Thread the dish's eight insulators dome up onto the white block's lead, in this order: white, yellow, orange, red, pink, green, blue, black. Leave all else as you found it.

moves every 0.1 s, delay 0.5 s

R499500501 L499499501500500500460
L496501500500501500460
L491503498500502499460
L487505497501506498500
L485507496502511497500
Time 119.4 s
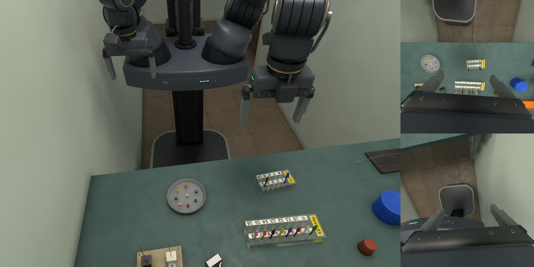C545 R450606418500600500400500494110e489506472 L541595356500600501600500507110e557506426

L484509496503515495460
R500499501 L483509496504518494460
L483509496503518495460
L484510496503518495460
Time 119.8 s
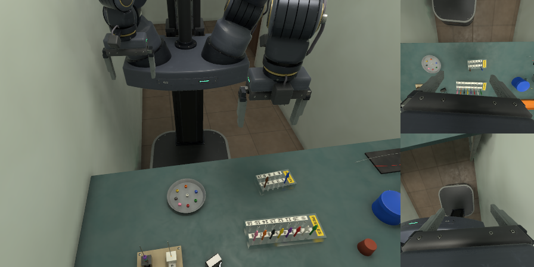C545 R450606418500600500400500494110e489506472 L539596355501600501600499504106e556506425

L485511496503518494473
L485511496504518494500
L485511496504519495500
L485511495503519495500
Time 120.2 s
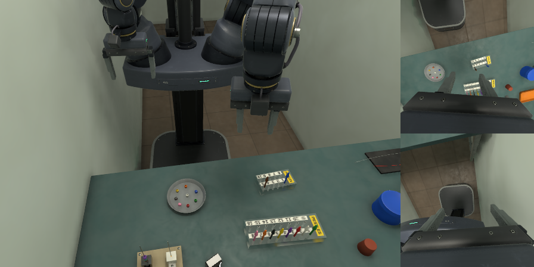C545 R450606418500600500400500494110e489506472 L532600353509599505598493481048e551510419

L485512496503518494500
L485512496503518494500
L485512495504518495500
L486512495504518495500
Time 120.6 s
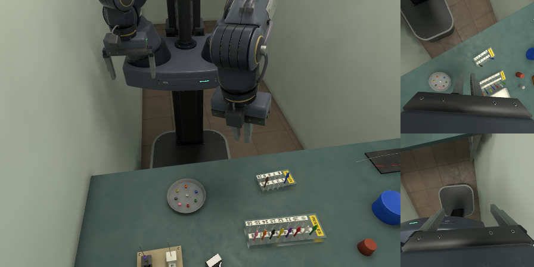C545 R450605418500600500400500494110e489506473 L525605351518598507588487455014e545514413

L485512496503518494500
L485513496503519494500
L485513495503519495500
L487513495503518495500
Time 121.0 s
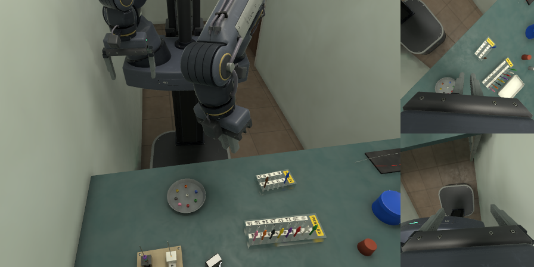C545 R450605418500600500400500494110e489506473 L519610349528596506572483432014e538520408

L486513496503518495500
L486513496503518494500
L486513495503518494500
L486513495503518495500
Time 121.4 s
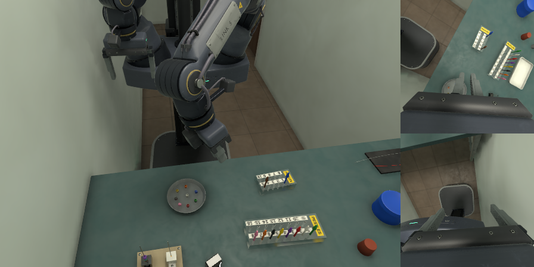C545 R450605418500600500400500494110e489506473 L513616346537593502549483414014e530525405

L487514496504518495500
L487515496504519495500
L487514496503519495500
L487514496503518495500
